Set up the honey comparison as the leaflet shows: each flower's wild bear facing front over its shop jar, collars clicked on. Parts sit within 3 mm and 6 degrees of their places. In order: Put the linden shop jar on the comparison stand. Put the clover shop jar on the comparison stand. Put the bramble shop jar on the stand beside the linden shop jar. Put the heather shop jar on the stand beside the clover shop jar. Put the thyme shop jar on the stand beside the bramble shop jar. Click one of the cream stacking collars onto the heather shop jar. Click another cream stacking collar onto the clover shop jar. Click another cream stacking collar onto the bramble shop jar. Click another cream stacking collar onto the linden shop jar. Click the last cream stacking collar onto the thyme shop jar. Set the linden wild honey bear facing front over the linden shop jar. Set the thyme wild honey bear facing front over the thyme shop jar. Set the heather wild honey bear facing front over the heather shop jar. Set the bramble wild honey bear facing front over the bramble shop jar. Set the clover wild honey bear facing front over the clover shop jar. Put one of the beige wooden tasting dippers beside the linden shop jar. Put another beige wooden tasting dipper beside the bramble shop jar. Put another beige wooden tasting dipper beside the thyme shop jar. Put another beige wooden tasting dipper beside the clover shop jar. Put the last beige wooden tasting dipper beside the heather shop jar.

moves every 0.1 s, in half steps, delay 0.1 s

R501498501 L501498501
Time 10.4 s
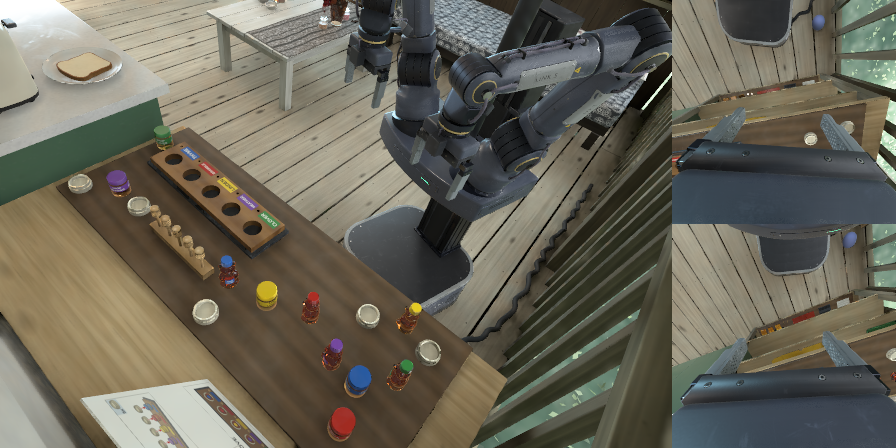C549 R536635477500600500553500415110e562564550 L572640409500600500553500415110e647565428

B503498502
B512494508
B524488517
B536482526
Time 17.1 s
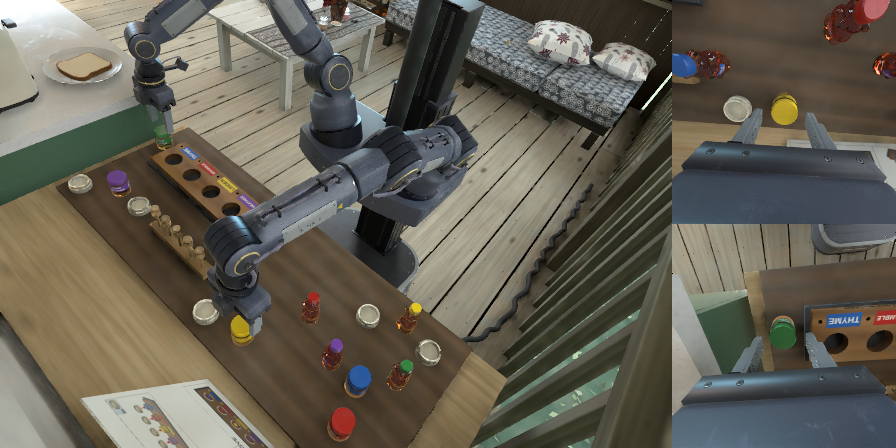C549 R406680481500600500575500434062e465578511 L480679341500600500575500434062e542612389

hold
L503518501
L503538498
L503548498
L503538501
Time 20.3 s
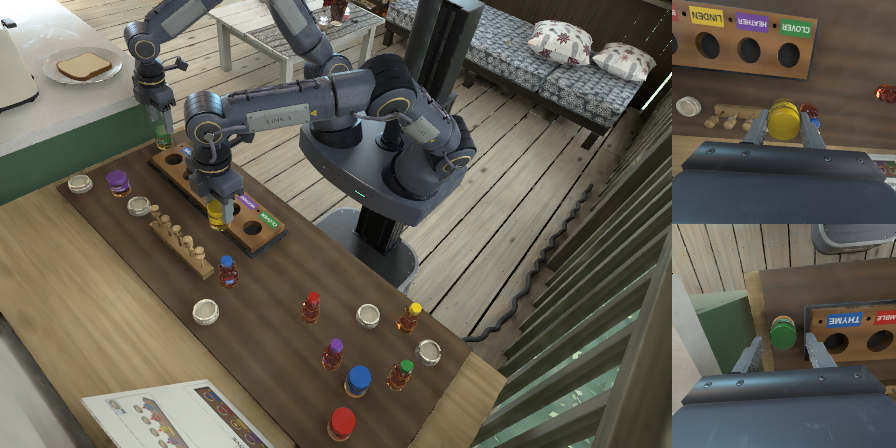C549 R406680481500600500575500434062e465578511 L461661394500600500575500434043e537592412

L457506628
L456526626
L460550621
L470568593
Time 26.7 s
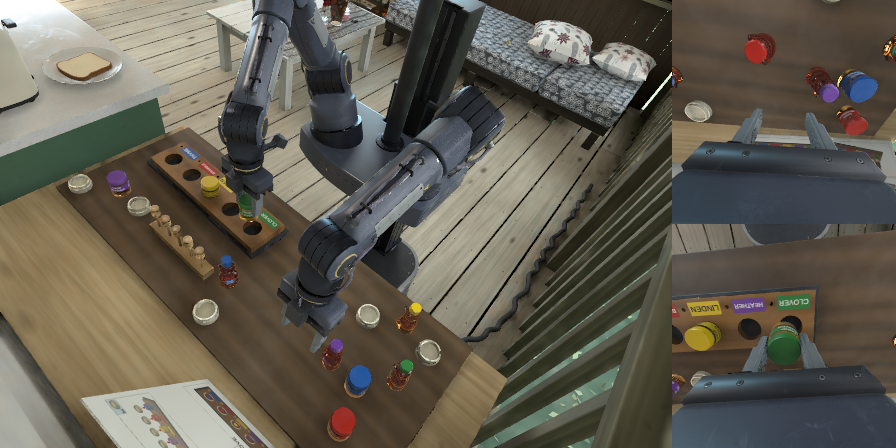C549 R475674407500600500575500434043e486578474 L508673331489599489575500434062e569590388

R501514502 L571510389495500503500
L564516397495500503500
R499500503 L546524426
L527524457
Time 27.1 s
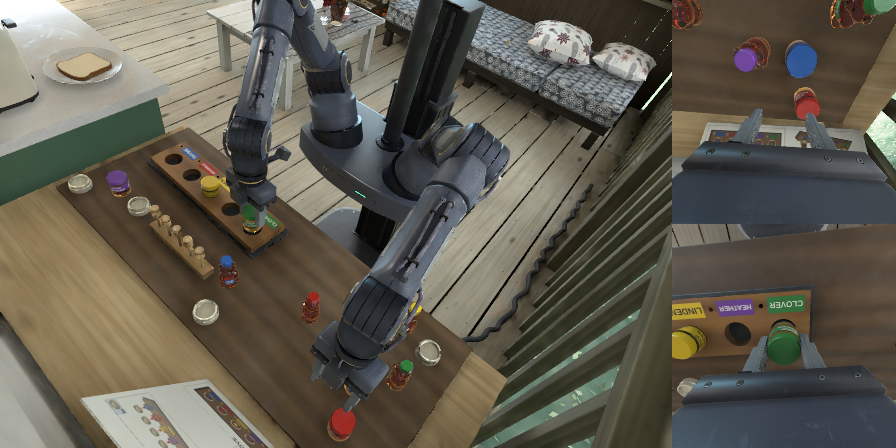C549 R477680405500600500575500434043e486580471 L525675305487598486575500434062e573601379

L510518485498500501500
L503508496
hold
L499498503
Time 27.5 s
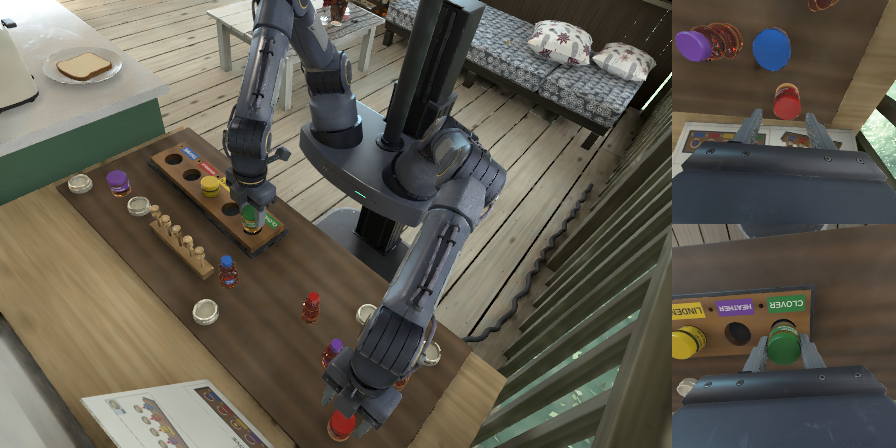C549 R477681405500600500575500434043e486580471 L528679299486598485575500434062e574607375

hold
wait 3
R497498504 L498496505
hold
hold
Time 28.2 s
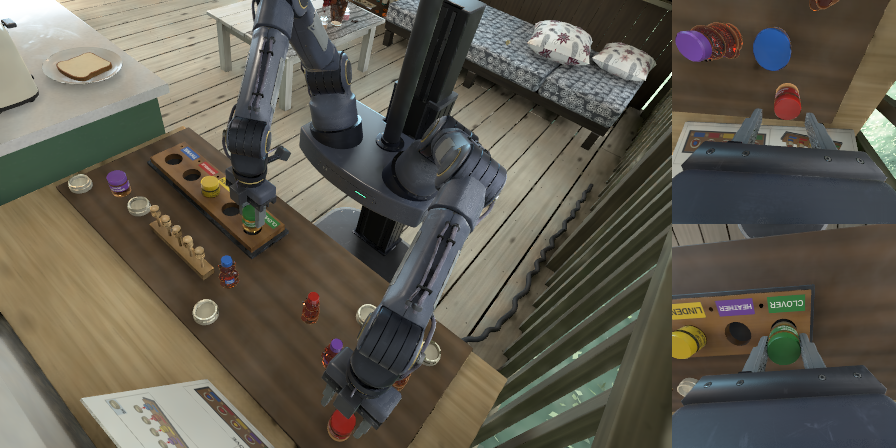C549 R477681405500600500575500434043e486580471 L528679299486598485575500434062e574607376

L499498503
hold
R500500504
R500502504 L503502501
R502504503 L504504500
R502504503 L505508497
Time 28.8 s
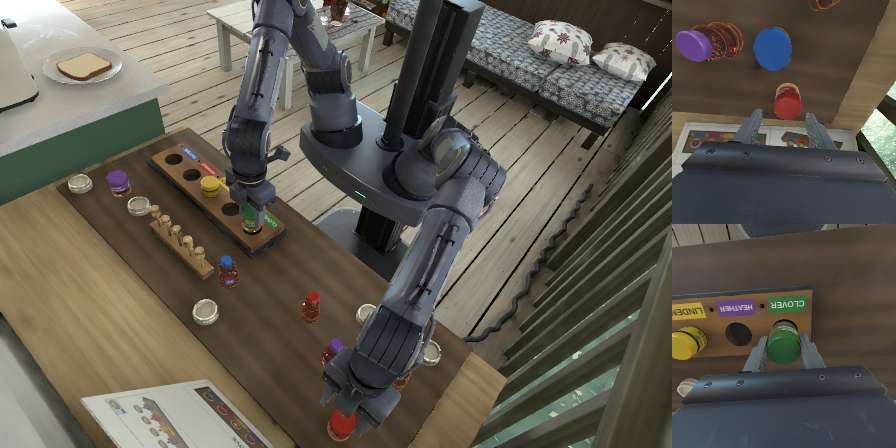C549 R477681405500600500575500434043e486580471 L528680299486598485575500434062e573607376

R502506503 L503508498
R499506503 L503510501
R499508503 L501508502
R499506503 L500510504
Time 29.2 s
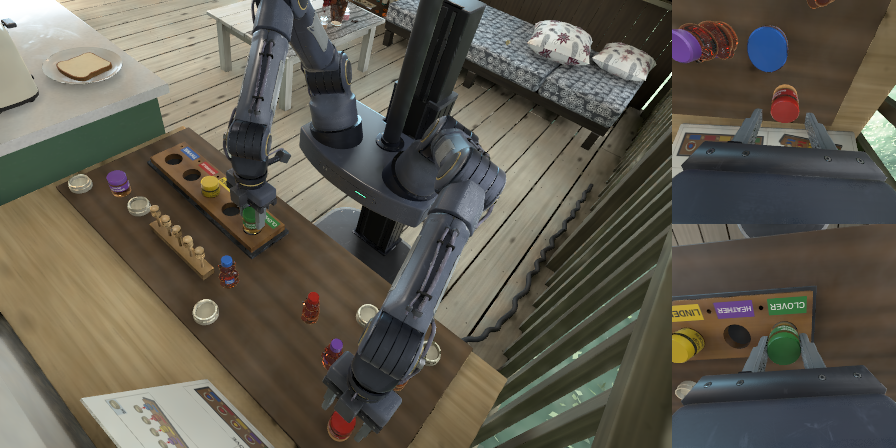C549 R477683405500600500575500434043e486580471 L529682298486598485575500434062e574608375

R501506502 L499510503
R501506502 L501510502
R499508503 L501510502
R499506503 L502510503
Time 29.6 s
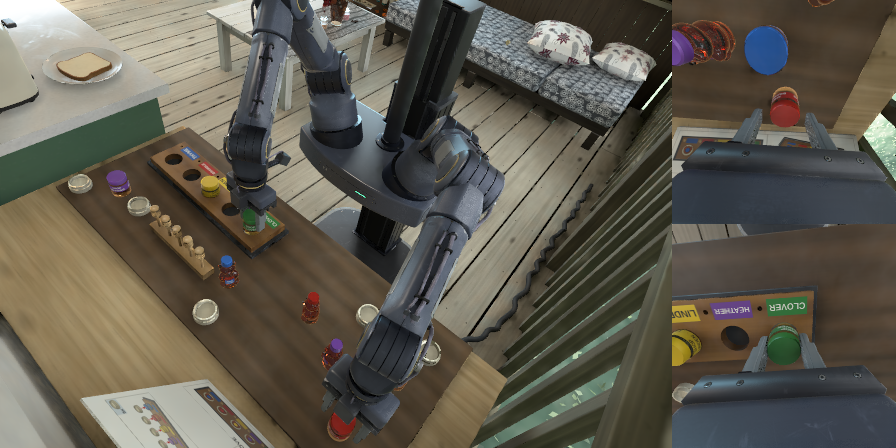C549 R477684405500600500575500434043e486581470 L529684298486598485575500434062e573609374

R499506503 L501510502
R501504502 L501508502
R499504503 L499508503
R501504502 L500508504
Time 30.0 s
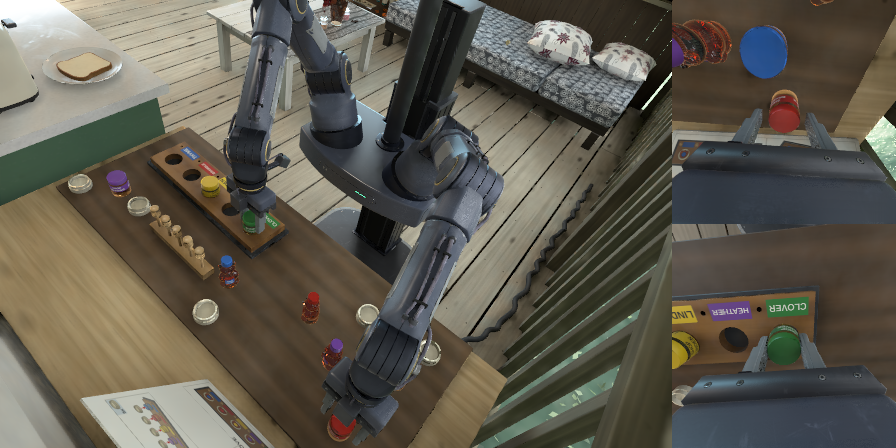C549 R477686405500600500575500434043e485582469 L529687298486598485575500434062e573610374

R499504503 L501510502
R501502502 L501508502
R499502503 L499506503
hold
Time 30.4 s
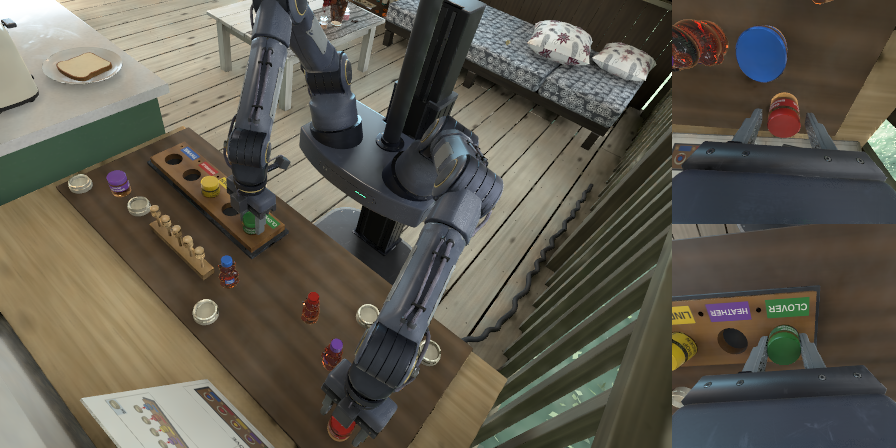C549 R477687405500600500575500434043e485582469 L529689298486598485575500434062e573611374

L500500504
hold
R500500504500500500512 L501498502500500500472
hold
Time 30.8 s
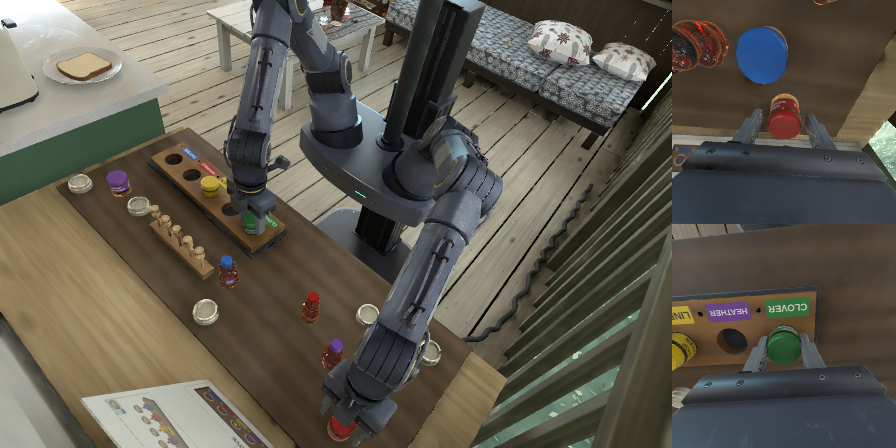C549 R477687405500600500575500434043e485582468 L529690298486598485575500434062e573611374

L499500503
hold
R501500502
hold
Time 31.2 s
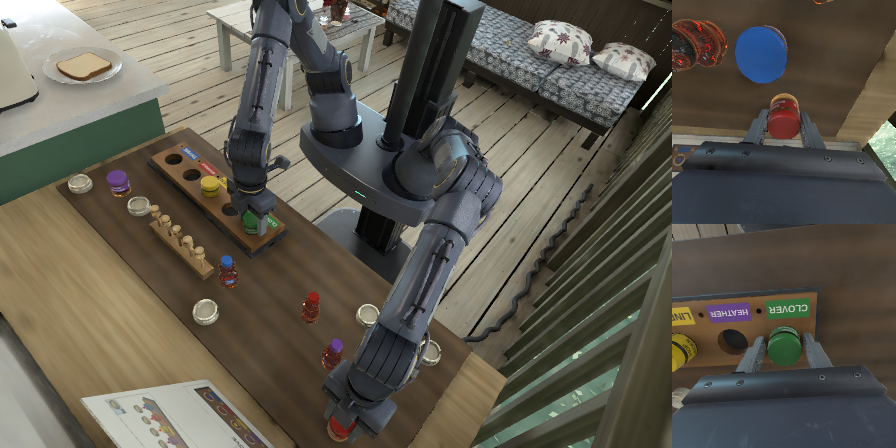C549 R477687405500600500575500434055e485582468 L529690298486598485575500434043e573611373

hold
hold
R499480503 L499494503
R499458503500500500507 L498486505
R501430502 L494468510
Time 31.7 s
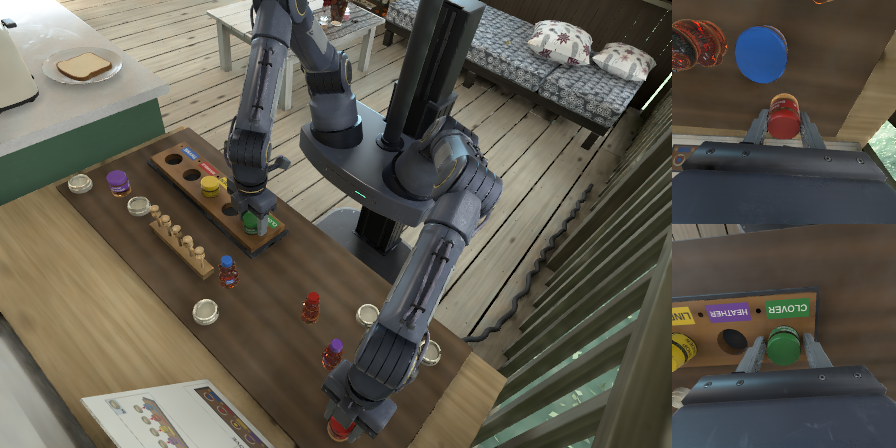C549 R477687405500600500575500434055e485582469 L529690298486598485575500434043e573611373

R500408504 L488452520
R498396513 L470440549498502501500
R492394527 L450434579500504500500
R485396559 L433432602500504500500
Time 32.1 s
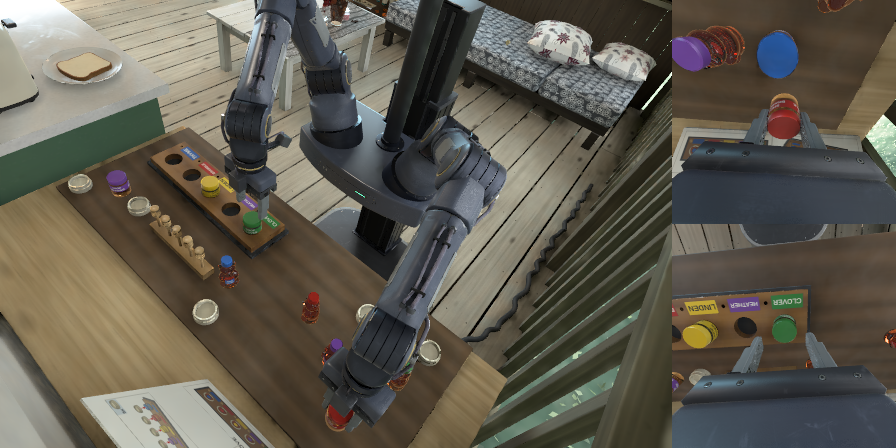C549 R477669406500600500575500434062e487576476 L526682302486598485575500434043e573604377

R475398590 L428436612500506500500
R468410614 L424438618500506500500e491440553
R467432624 L426440617500506500500
R465462630 L424452618502506499500
